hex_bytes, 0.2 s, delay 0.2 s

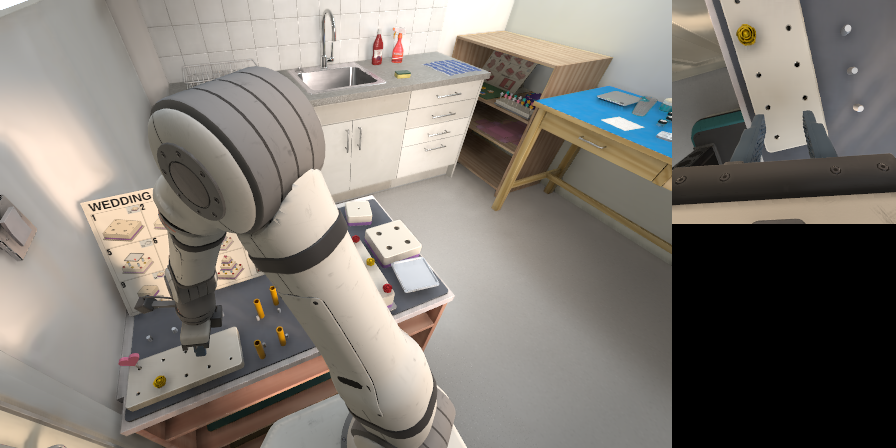R -298 633 289, -21 98 -5, -22 0 98, 40. Base. Camera 744, 0 69 72, 100 0 0

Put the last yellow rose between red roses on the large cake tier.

9C07538D17FA7EE7FEA3B800800800
